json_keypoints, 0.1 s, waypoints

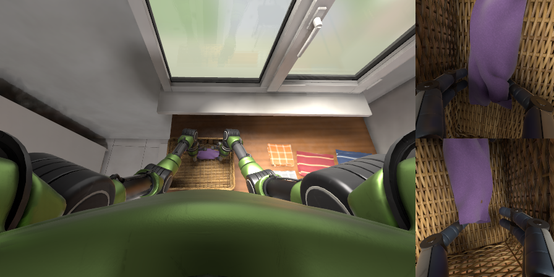R 389 -75 47, 19 23 -95, 98 -7 18, 52, tips 0 -35 146, 12 33 147, -12 33 147. L 388 75 34, 17 -12 -98, -98 2 -17, 61, tips 0 40 145, 12 -38 146, -12 -38 146. Base. Head 0 69. Camera 89 0 1071, 36 0 -93, 0 -100 0
{"right": {"points": [365.6, -102.8, 161.1, 353.6, -72.7, 40.1, 423.8, -77.5, 53.1], "thumb": [0.0, -35.2, 145.9], "index": [11.5, 33.3, 146.8], "middle": [-11.5, 33.5, 146.6]}, "left": {"points": [367.7, 88.7, 151.4, 348.2, 75.6, 27.0, 427.9, 73.9, 41.0], "thumb": [0.0, 40.1, 145.2], "index": [11.5, -38.0, 146.3], "middle": [-11.5, -38.0, 146.4]}, "base": [0.0, 0.0, 0.000], "head": [-0.001, 1.200]}

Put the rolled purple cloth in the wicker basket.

{"right": {"points": [366.8, -101.9, 161.1, 352.8, -72.5, 39.8, 425.4, -77.4, 52.8], "thumb": [0.0, -36.4, 145.9], "index": [11.5, 34.8, 146.8], "middle": [-11.5, 34.7, 146.5]}, "left": {"points": [368.4, 87.5, 151.7, 347.3, 75.3, 27.1, 429.3, 74.1, 41.1], "thumb": [0.0, 39.9, 145.4], "index": [11.5, -39.4, 146.2], "middle": [-11.5, -39.3, 146.3]}, "base": [0.0, 0.1, 0.000], "head": [-0.010, 1.196]}
